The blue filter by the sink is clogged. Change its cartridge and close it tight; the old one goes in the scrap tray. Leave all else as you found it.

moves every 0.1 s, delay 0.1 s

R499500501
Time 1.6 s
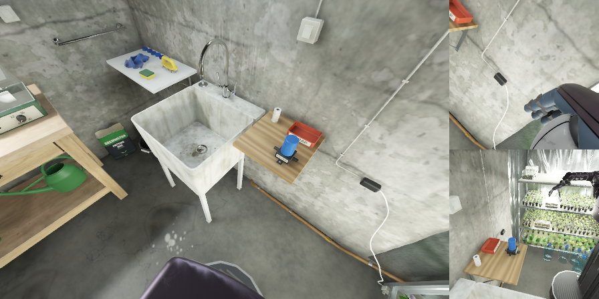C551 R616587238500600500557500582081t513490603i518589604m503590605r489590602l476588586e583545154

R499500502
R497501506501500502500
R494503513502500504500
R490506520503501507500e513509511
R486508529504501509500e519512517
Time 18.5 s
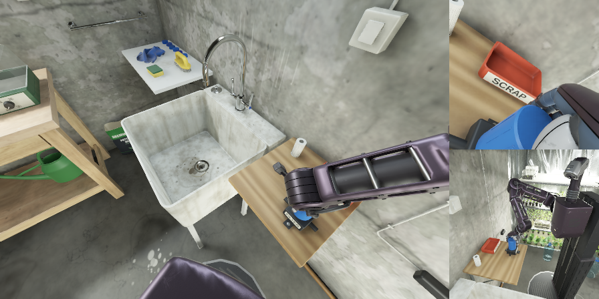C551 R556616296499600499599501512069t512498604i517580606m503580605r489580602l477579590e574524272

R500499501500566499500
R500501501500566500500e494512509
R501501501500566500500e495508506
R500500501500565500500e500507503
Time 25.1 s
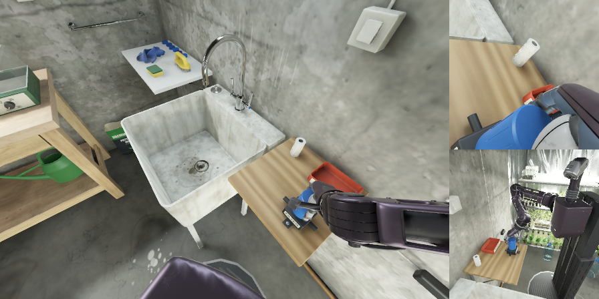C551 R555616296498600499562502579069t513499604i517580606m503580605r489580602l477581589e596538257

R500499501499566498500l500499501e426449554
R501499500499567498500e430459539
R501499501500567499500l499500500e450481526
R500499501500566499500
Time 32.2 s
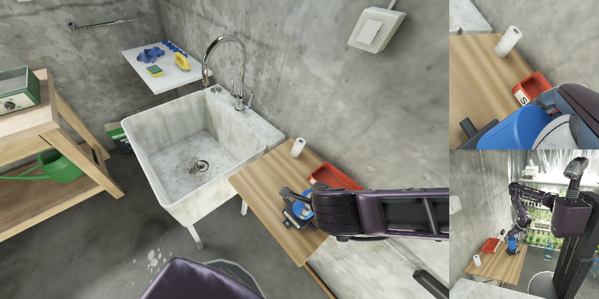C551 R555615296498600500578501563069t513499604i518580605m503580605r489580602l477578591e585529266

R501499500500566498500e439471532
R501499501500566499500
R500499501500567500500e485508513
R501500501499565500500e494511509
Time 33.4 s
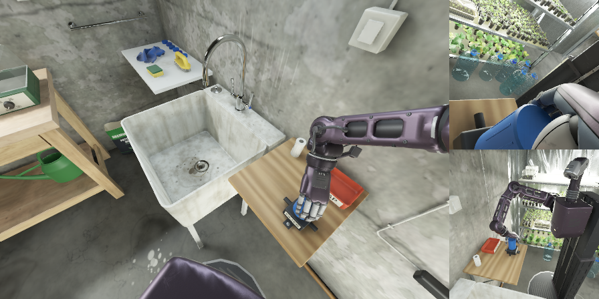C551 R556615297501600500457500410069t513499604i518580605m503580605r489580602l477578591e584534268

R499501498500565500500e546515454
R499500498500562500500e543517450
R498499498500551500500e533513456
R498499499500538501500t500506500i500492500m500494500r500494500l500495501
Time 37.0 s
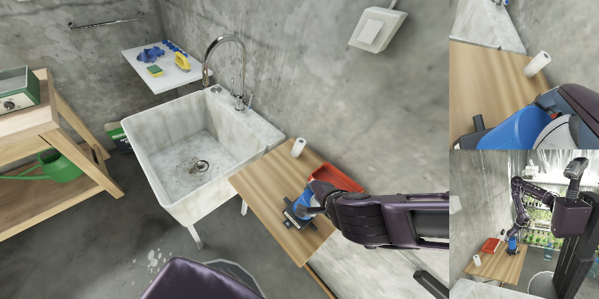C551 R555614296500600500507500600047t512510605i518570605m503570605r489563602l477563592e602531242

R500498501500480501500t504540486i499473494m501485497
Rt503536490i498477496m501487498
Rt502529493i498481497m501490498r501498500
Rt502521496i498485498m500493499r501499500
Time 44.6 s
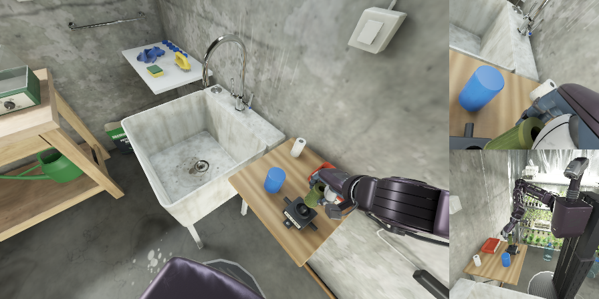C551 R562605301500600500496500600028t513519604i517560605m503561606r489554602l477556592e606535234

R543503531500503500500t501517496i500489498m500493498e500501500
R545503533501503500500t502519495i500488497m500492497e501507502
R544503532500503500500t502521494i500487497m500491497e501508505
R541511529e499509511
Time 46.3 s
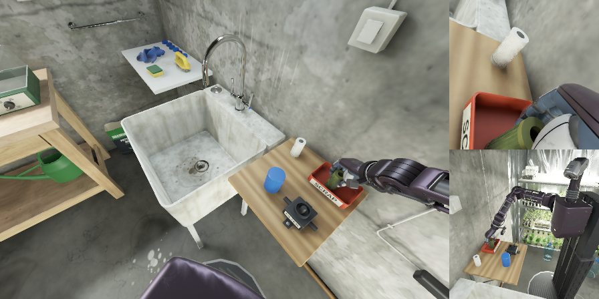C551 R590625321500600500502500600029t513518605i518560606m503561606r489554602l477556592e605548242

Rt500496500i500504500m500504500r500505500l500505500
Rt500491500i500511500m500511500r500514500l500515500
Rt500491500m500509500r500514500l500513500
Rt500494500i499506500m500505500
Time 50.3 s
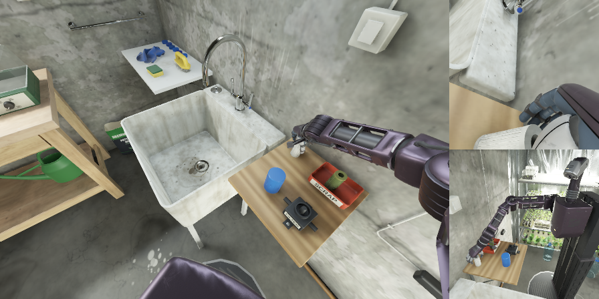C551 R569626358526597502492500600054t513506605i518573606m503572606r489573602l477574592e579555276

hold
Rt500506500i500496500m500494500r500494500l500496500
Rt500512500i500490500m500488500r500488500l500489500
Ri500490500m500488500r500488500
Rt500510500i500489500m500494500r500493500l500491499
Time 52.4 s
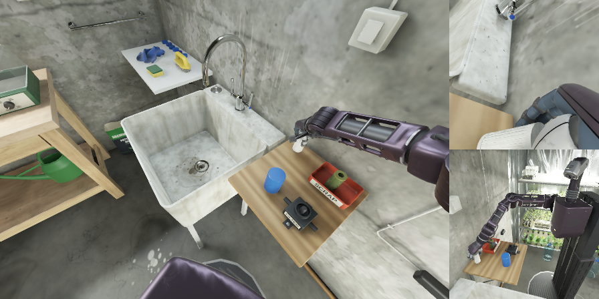C551 R568613357526597502492500600028t513519604i517560605m503559605r489553602l477554592e581544273

R490469463t500516496
R489483454t501518495i500489498m500493498
R488494449t501520494i500488497
R488499447t501521494m501492498
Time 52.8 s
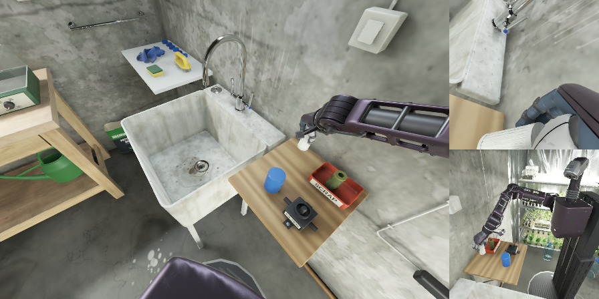C551 R565603342526597503492500600028t513519604i518560605m503559605r489553602l477554592e589534263

R488500446
R487501446m501491497
R487501446
R487501447e512495478
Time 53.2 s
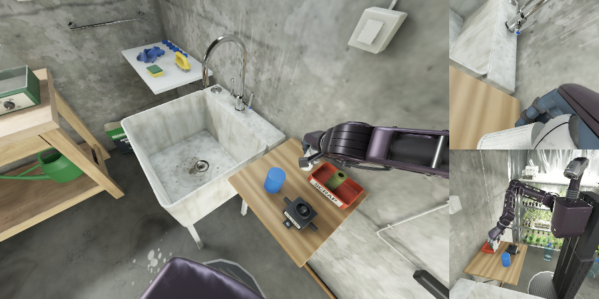C551 R560602321526597503492499600028t513519604i518560605m503559606r489553602l477554592e596532253

R488502447e511497479
R488504448e510500482
R490509458
R493517476
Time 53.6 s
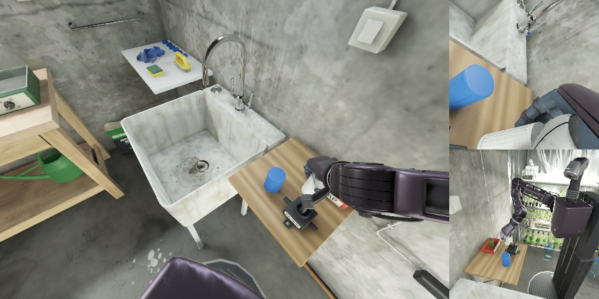C551 R556603301526597503492499600028t513519604i518559605m503559606r489553602l477554592e601532246

R496518491t501517496i499490498m500492498
R498511498t501514497i499491498m500493498
hold
hold
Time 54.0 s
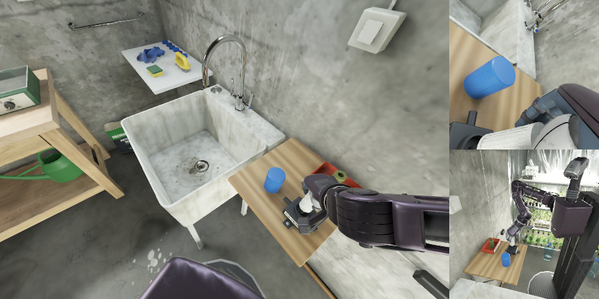C551 R555609297526597502492500600028t513518604i518560605m503559606r489553602l477554592e601536246

hold
R499505500
R499511500
R499516500
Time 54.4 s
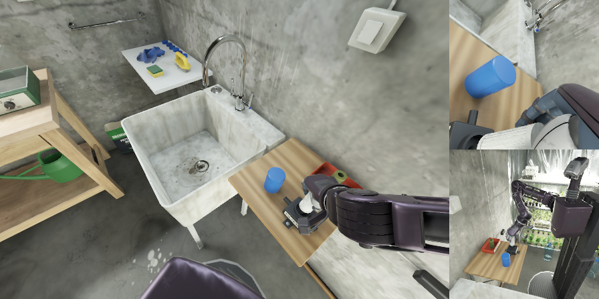C551 R555610297526597502492500600028t513518604i518559605m503559606r489553602l477554592e602538247

R499516500
R498516500
R498514500
R498509500
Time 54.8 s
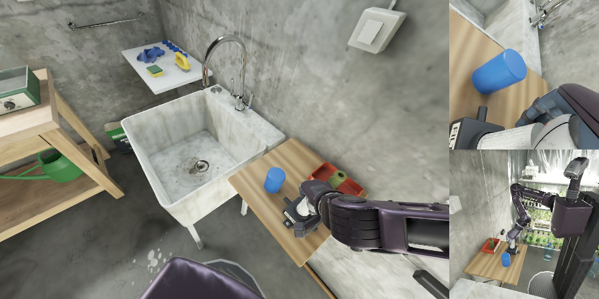C551 R555616297526597502492500600028t513518604i518560605m503559606r489553602l477554592e602543249

hold
hold
R499500500t501512497i500493498m500495498
Rt500504500i500498500m500498500
Rt500499500i500501500m500501500r500501500l500501500
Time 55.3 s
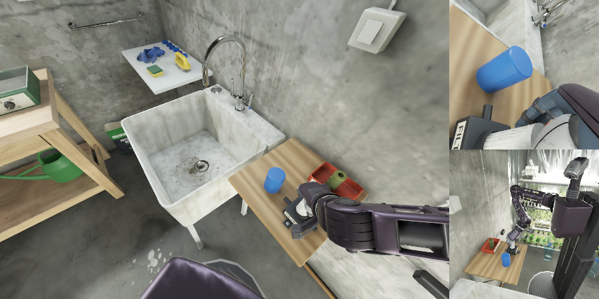C551 R555618297526597502492500600029t513518604i518560605m503559606r489553602l477554592e602544249

Rt500497500i500503500m500503500r500504500l500504500
Rt500495500i500505500m500505500r500506500l500506500
Rt500489500i500512500m500512500r500514500l500515500
Rt500492500i500509500m500509500l500513500
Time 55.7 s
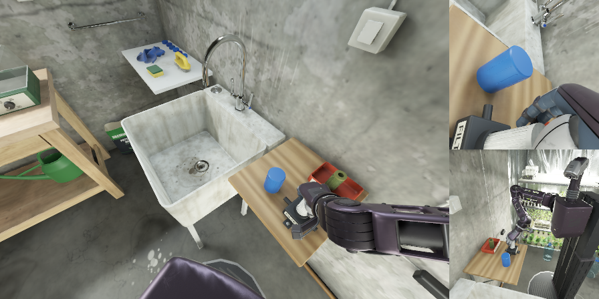C551 R555618297526597502492500600042t512512605i518566606m503566606r489560602l477562592e602544249

Rr500511500
Rt500499500i500501500r500506500l500504500
Rl500503500
hold
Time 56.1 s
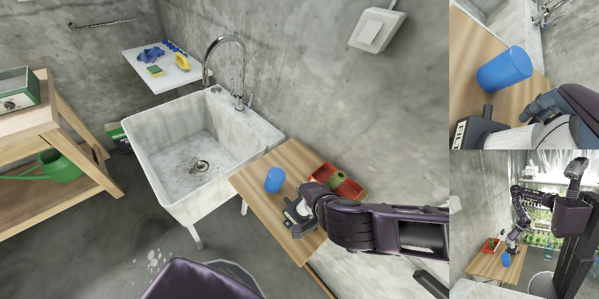C551 R555618297526597502492500600052t512507605i518572606m503571606r489571602l477573592e602544249

hold
R499488500500500501500t500494500i500506500m501506500r500507500l500504499
R499475501500500502500t500491500i500509500m501510500r500510500l500507498
R496462505500499504500l500507497
R492459511500498506500e496466489
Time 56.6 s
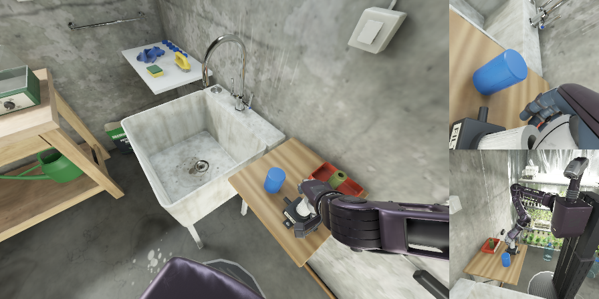C551 R555612297524597502492500600065t512501605i518579606m504578606r489579602l477579590e602538246

R483473524499495509500e491476503
R475492536498493510500
R470504544498492511500
R470507545499491510500
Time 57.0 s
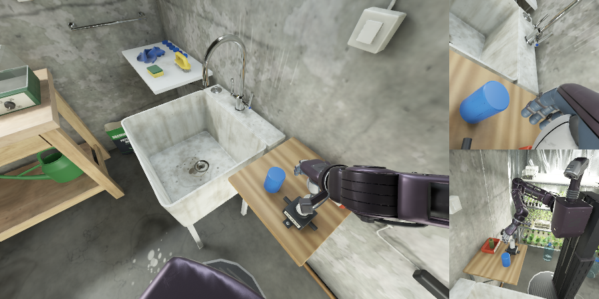C551 R547603307512599501485501599070t512498605i518580606m504581606r489581602l477579590e597532252

R474506537499492509500
R479505528499494507500
R488503516
hold
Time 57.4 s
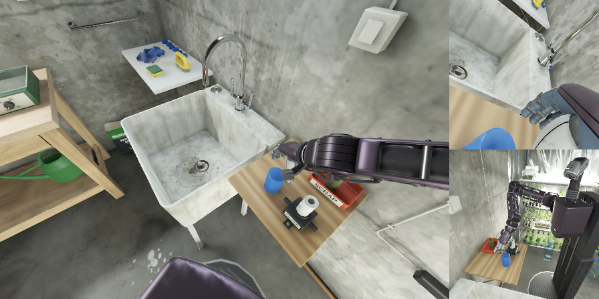C551 R538606321501600500475500597070t512498605i518580606m504581606r489581602l477579590e593535260

hold
R499500499
hold
hold
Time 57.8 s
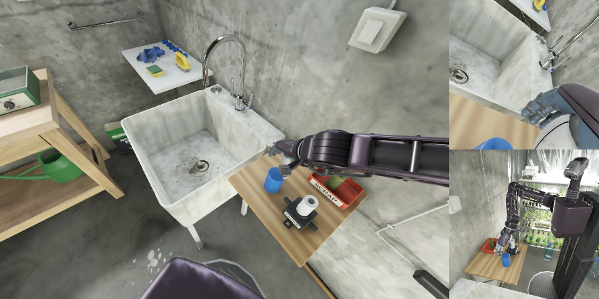C551 R538606322500600500475500597070t512498605i518580606m504581606r489581602l477579590e593536260

hold
R499501499
hold
hold
hold
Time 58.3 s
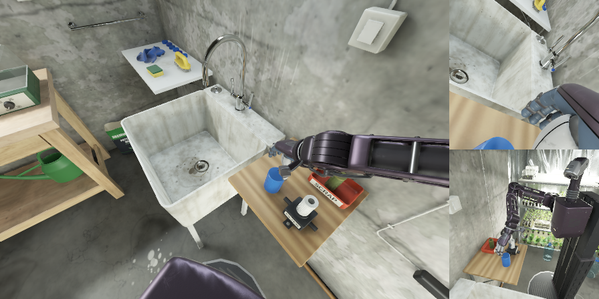C551 R538606321500600500475500597070t512498605i518580606m504581606r489581602l477579590e593536260

R501511500
R504523499500499501500
R505535499
R504538500500500500500
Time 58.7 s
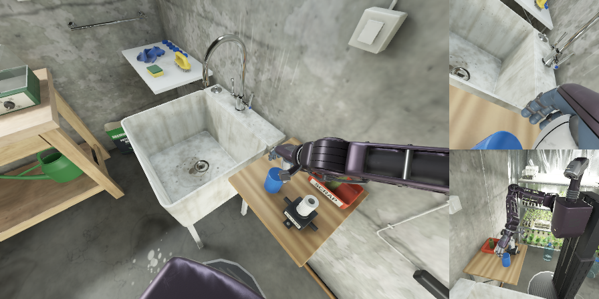C551 R539614321499600500474500597070t512498605i518580606m504581606r489581602l477579590e594542260

R501537500
R499531500
R498518499
R498507499
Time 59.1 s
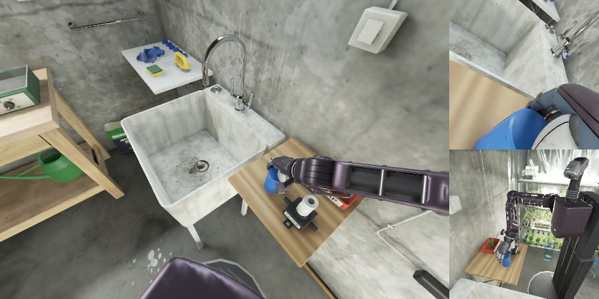C551 R540626321500600500475500597070t512498605i518580606m504581606r489581602l477579590e594552261

hold
Rt500505500i500495500m500495500r500494500l500494502
Rt500512500i500489500m500489500r500488500l500489501
Ri500489500m500489500r500488500l500494501
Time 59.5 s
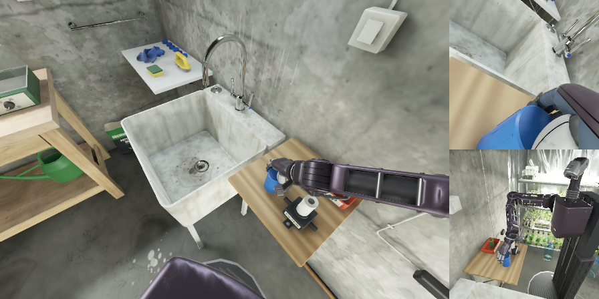C551 R540626321500600500475500597060t512503605i518575606m504576606r489575602l477572592e594553262

Rt500510500i500490500m500490500r500495500l499498499
Ri500498500m500499499r500497500l499500500
Rt501516499i499494500m500498499
Rt502526496i499489499m500496499
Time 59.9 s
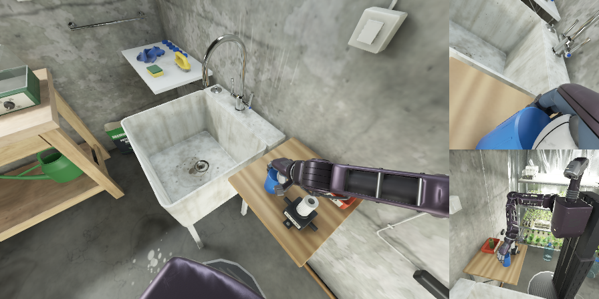C551 R540626321500600500475500597050t512509605i518571606m504571605r489568602l477569592e594553262

Rm500494499
Rt502525495i500484498m500490499r500497500l500497500
Rt502524495i500483498m500489498
hold
Rm500490498
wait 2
R499487500e498486501
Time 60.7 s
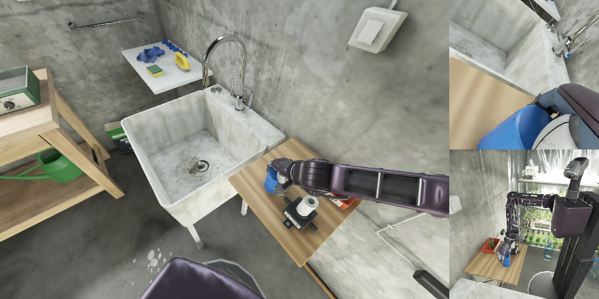C551 R540626321500600500475500597048t513510605i518571606m503571605r489566602l476566592e594553262

R499472500
R499457500
R499448499
R501444496
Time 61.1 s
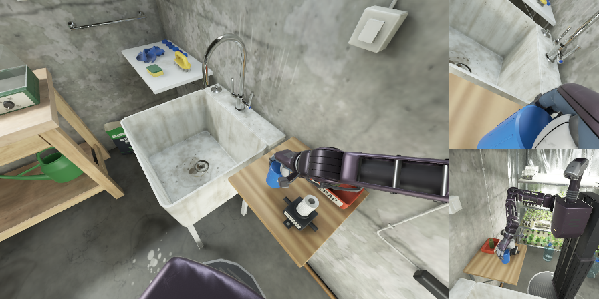C551 R540611321500600500475500597048t513510605i518571606m503571605r489566602l476566592e594540260

R505447490
R513459477500502500500
R521474465500503500500e518478458
R527489456500504500500
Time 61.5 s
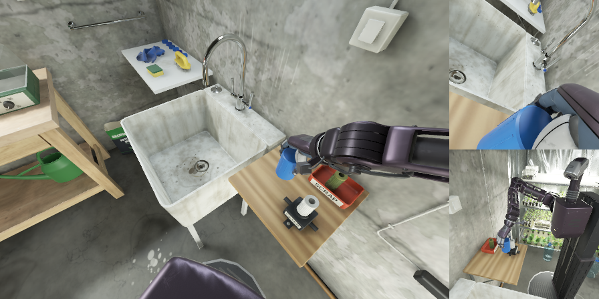C551 R545595313500600501477499597048t513510605i518571606m503571605r489566602l476566592e598527248

R528499455499503500500
R524504461499503500500
R518504470
R509503484t500525495i499484498
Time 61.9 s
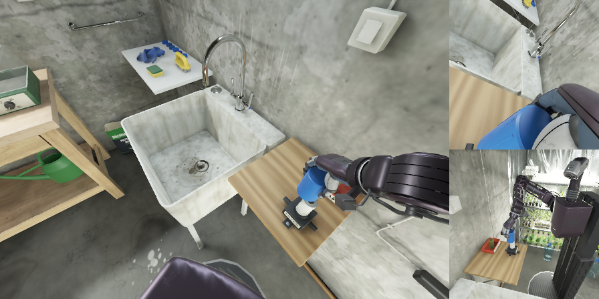C551 R554595298499600500481499598048t513510605i518571606m503571605r489566602l476566592e605529231

R503501494
R499500500500501500500
Rm501490499r501496499
hold
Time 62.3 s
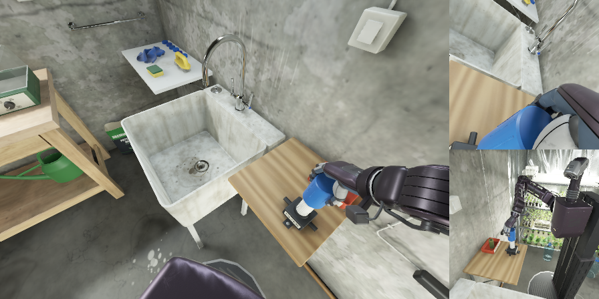C551 R556595296499600500482499598048t512510605i518570606m503571605r489565602l476566592e606529228

hold
R498507499499500499500
R498516499
R498527499
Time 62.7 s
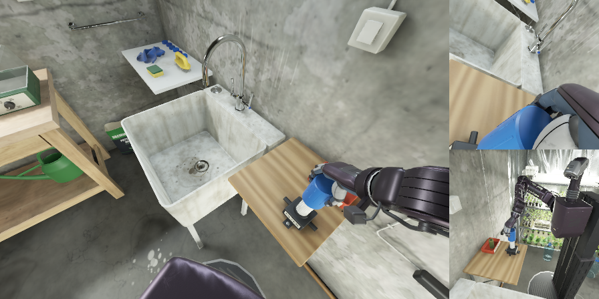C551 R555598296500600500482500598048t512510605i518570606m504571606r490565602l476566592e606531230

R499533500t502525495r500497500
R499534500e504525509
R499531500e503523507
R498524500e502519505
